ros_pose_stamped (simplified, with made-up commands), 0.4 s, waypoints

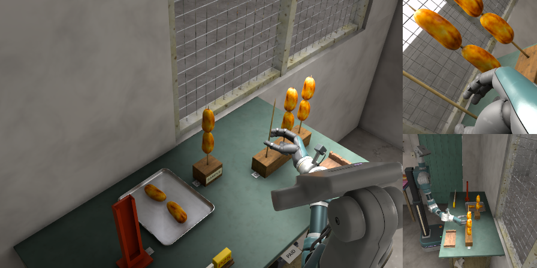R 455 -580 996, 98 18 -2, 18 -98 -5, 38, tips 15 20 124, 24 74 125, 6 74 125, -10 41 64, -21 39 58. Base. Camera 20 372 1930, 45 -59 -67, -80 -60 0
pose: {position: {x: 0.4552, y: -0.5798, z: 0.9957}, orientation: {x: -0.711, y: -0.047, z: -0.697, w: 0.081}}
gripper: {position: 0.0384}
thumb: {thumb_x: 0.0150, thumb_y: 0.0203, thumb_z: 0.1244}
index: {index_x: 0.0243, index_y: 0.0736, index_z: 0.1253}
middle: {middle_x: 0.0058, middle_y: 0.0739, middle_z: 0.1249}
ring: {ring_x: -0.0095, ring_y: 0.0408, ring_z: 0.0637}
little: {little_x: -0.0212, little_y: 0.0387, little_z: 0.0582}
base: {forward: 0.0000, left: 0.0000, turn_left: 0.000}

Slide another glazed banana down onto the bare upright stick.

pose: {position: {x: 0.4287, y: -0.5745, z: 0.9977}, orientation: {x: -0.733, y: -0.061, z: -0.669, w: 0.109}}
gripper: {position: 0.0412}
thumb: {thumb_x: 0.0151, thumb_y: 0.0187, thumb_z: 0.1243}
index: {index_x: 0.0243, index_y: 0.0749, index_z: 0.1253}
middle: {middle_x: 0.0058, middle_y: 0.0750, middle_z: 0.1248}
ring: {ring_x: -0.0095, ring_y: 0.0399, ring_z: 0.0657}
little: {little_x: -0.0216, little_y: 0.0392, little_z: 0.0591}
base: {forward: 0.0001, left: -0.0004, turn_left: 0.000}
